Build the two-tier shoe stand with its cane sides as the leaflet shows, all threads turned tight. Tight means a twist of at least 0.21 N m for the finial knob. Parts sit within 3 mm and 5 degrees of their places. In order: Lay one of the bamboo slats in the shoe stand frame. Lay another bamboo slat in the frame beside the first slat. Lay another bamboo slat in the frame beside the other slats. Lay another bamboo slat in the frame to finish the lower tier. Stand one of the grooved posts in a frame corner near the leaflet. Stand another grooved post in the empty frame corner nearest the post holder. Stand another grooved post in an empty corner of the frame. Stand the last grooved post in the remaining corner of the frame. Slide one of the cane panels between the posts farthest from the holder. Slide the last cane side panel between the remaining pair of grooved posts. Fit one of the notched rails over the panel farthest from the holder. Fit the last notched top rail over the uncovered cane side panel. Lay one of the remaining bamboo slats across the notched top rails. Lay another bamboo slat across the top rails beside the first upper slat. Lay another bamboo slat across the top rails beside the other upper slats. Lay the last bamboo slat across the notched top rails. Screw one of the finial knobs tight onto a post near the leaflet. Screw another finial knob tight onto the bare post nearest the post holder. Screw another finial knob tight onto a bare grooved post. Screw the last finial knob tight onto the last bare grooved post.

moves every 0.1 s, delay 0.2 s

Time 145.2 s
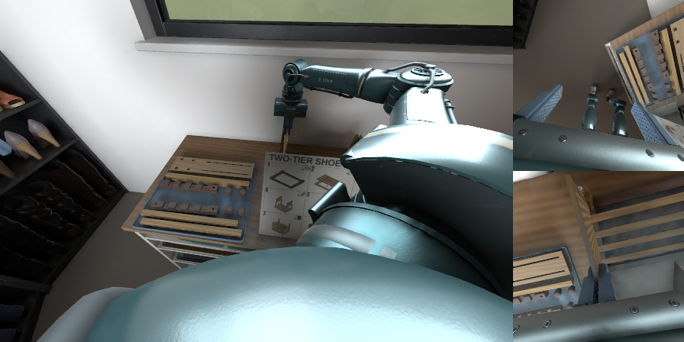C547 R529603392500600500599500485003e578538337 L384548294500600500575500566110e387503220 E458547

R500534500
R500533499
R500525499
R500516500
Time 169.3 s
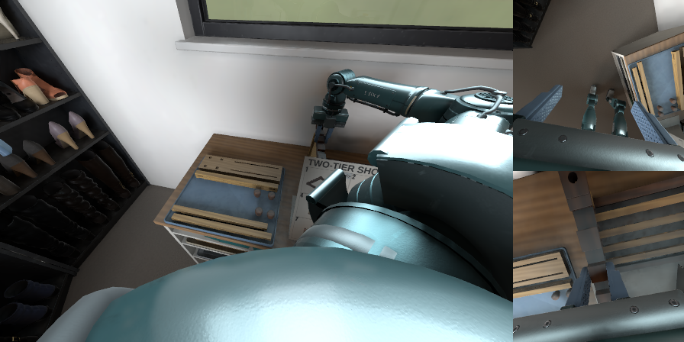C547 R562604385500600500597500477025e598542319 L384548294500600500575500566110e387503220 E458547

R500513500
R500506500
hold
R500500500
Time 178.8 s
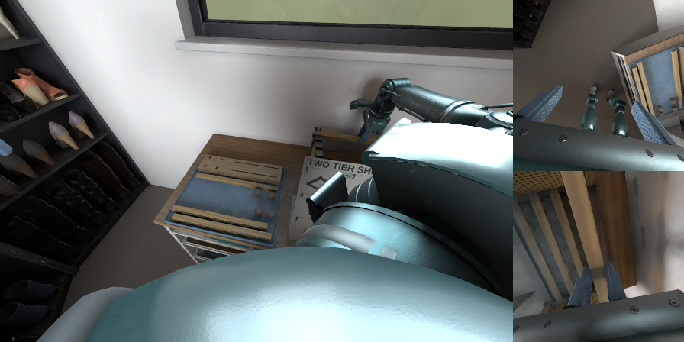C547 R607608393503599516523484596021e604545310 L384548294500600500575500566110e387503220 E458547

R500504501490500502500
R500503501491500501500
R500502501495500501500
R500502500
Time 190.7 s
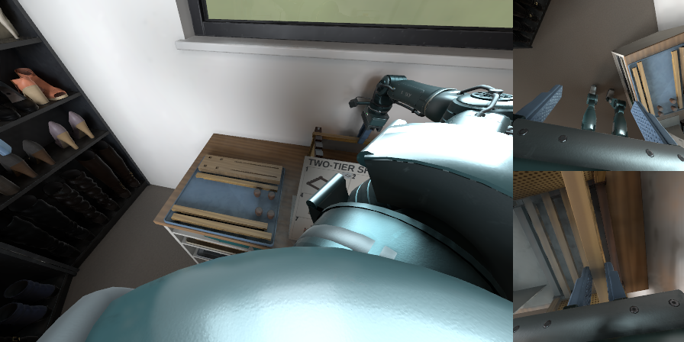C547 R607610393498600501524499597021e598542319 L384547294500600500575500566110e387503220 E458547

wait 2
R500499500
R500497500
R501497500
hold
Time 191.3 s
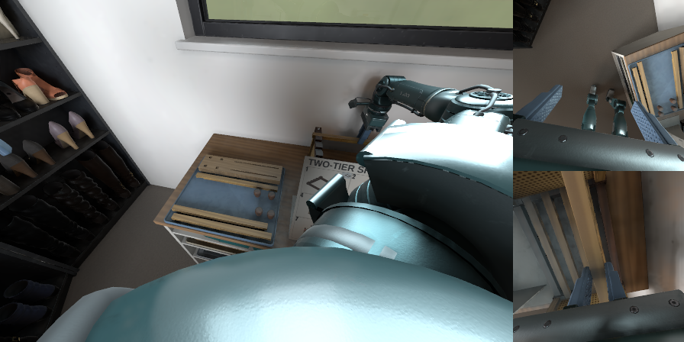C547 R607609393498600501524499597021e598542319 L384547294500600500575500566110e387503220 E458547

R501500500
R500501500
R500502500
R500503500
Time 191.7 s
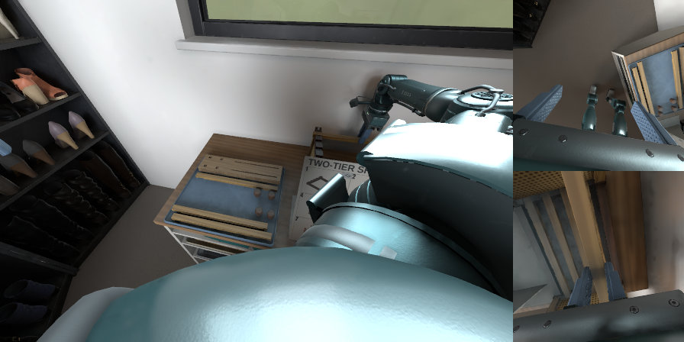C547 R607609393498600501524499597021e599542319 L384547294500600500575500566110e387503220 E458547

R500502500
R500502500
hold
hold
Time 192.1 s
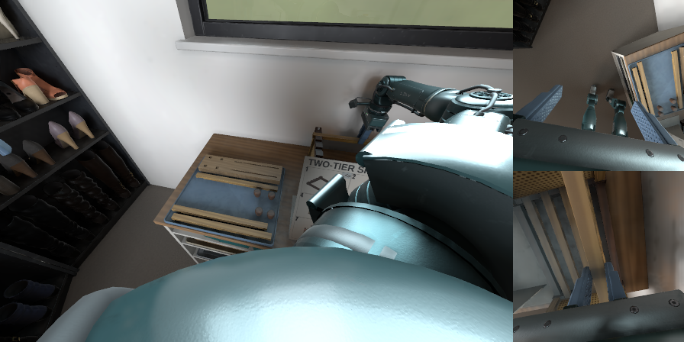C547 R607610393498600501524499597021e598542320 L384547294500600500575500566110e388503220 E458547

R500496500
R500491500500500501500
R500487500501500501500
R500487500503500500500
R500491501505500499500e507507490
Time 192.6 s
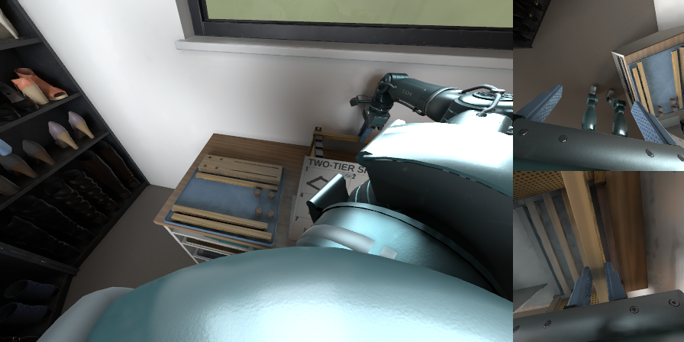C547 R607606393497600501524499597021e599542318 L384547294500600499575500566110e387503220 E458547

R500497502507500499500
R500502501510500498500
R500505500510500498500
R499506500507500499500
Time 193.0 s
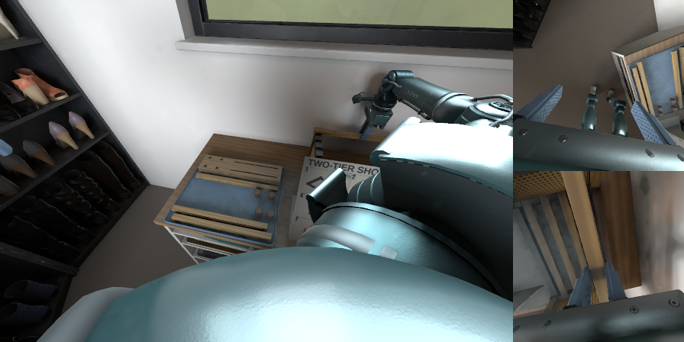C547 R607605393500599512524488597021e603545312 L384548294500600499575500566110e387503220 E458547

R500506500
R500504500
hold
R499501499
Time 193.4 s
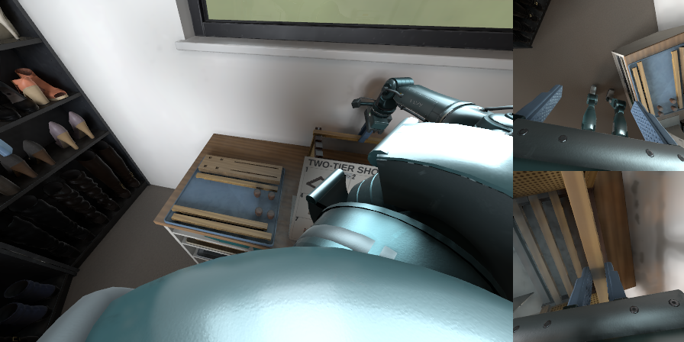C547 R607607394501598518523482596021e605547309 L384548294500600500575500566110e387503220 E458547

R499500497
R500500497
R500500498
R499501499499500501500
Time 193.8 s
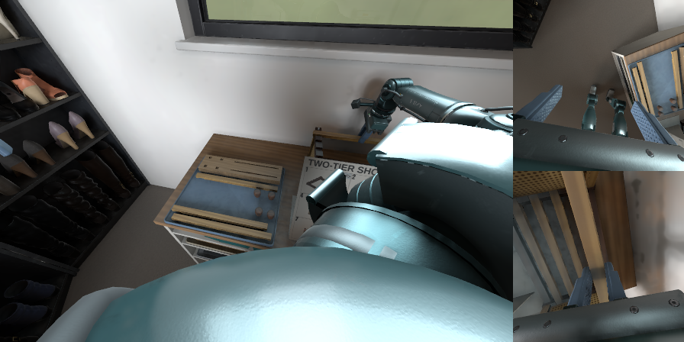C547 R607608393501598518523482596021e605547308 L384548294500600500575500566110e387503220 E458547

R499501500497500501500
R500502500493500501500
R501504500490500502500
R500504501490500502500
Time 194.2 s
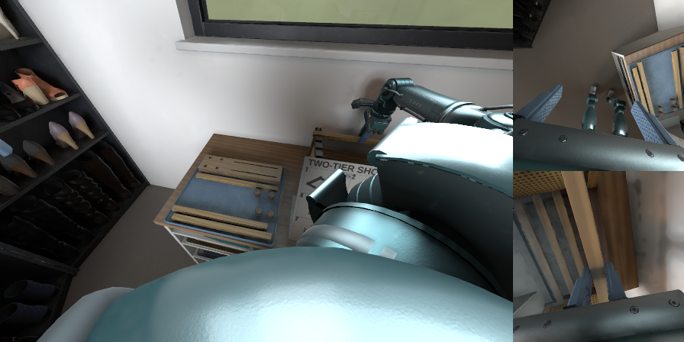C547 R607608393499599513524488596021e604546311 L384548294500600500575500566110e387503220 E458547

R500502501492500502500
R501502501495500501500
R501502501
R500503501
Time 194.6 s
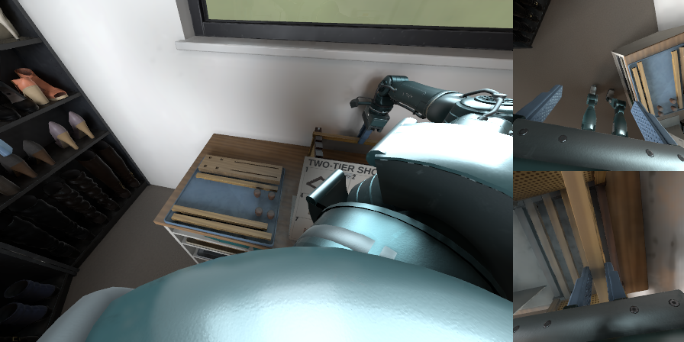C547 R607609393497600501524500597021e598543319 L384548294500600500575500566110e387503220 E458547

R500503500
hold
hold
R500499500
R500497500
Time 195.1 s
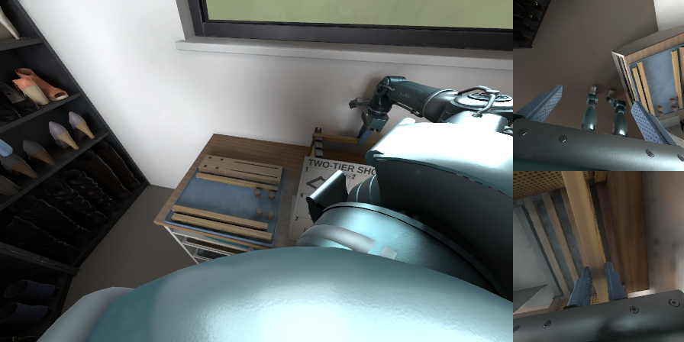C547 R607610393497600501524500597021e598543320 L384548294500600500575500566110e387503220 E458547

R500497500
R499498500
hold
R500501500
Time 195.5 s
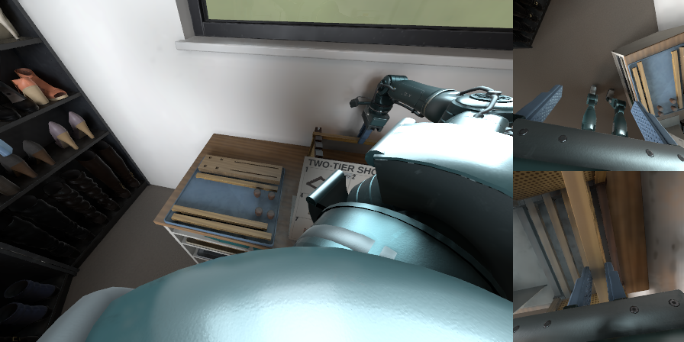C547 R607609393496600501524500597021e598543319 L384548294500600500575500566110e387503220 E458547

R500502500
R500503500
hold
R500502500
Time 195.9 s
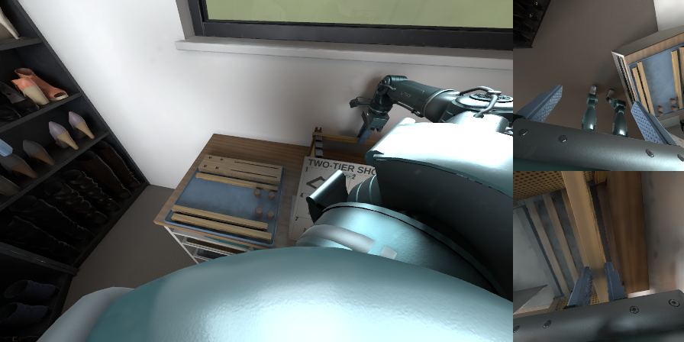C547 R607610393497600501524500597021e598543319 L384548294500600500575500566110e387503220 E458547

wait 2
R500499500
R500497500
R501497500
R501498500
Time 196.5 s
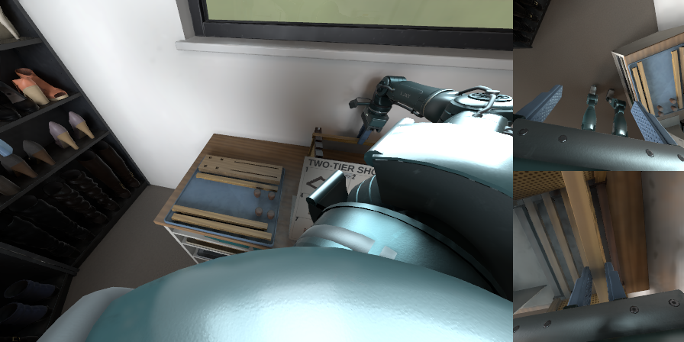C547 R607610393497600501524500597021e598543319 L384548294500600500575500566110e387503220 E458547

R501500500
hold
R500502500
R500503500
